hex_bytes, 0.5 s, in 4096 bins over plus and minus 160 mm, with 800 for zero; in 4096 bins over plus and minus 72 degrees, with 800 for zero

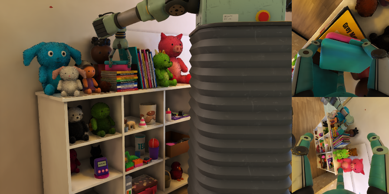R 373 -377 1391, -85 52 10, -10 -35 93, 142, tips 0 -82 147, 71 41 147, -71 41 147. L -146 18 1522, -2 98 20, -86 8 -51, 108, tips 0 66 150, 51 -26 151, -56 -30 151. Camera 657, 0 14 99, 100 1 0

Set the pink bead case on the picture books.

80080080080080080000080080080080080080080080080080080080080080080029F81A95A7EB8607B78056D16B1806
